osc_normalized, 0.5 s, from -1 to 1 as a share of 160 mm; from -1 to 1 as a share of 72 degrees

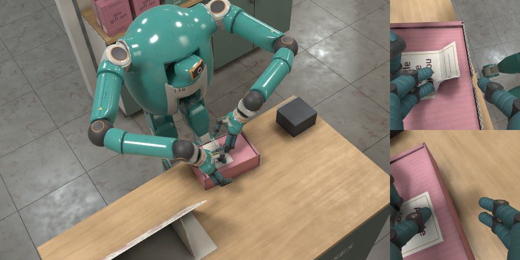R 549 -97 85, 15 56 -81, 90 -42 -13, 65, tips 0 -42 146, 12 40 147, -12 41 147. L 432 -48 99, -22 -52 -83, -96 27 9, 61, tips 0 40 145, 12 -38 147, -12 -37 146. Base. Camera 1335 -584 1459, -57 28 -77, 52 85 -8

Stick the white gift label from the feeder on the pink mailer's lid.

[0.000, 0.000, 0.000, 0.000, 0.000, 0.000, -0.01, 0.000, -0.008, -0.003, 0.000, 0.000, 0.000, 0.000, 0.000, 0.000, -0.036, -0.006, 0.203, 0.000, 0.000, 0.000, -0.11, 0.000, 0.000, 0.000, 0.000, 0.000, 0.000, 0.000, -0.008, 0.006, 0.002, 0.000, 0.000]
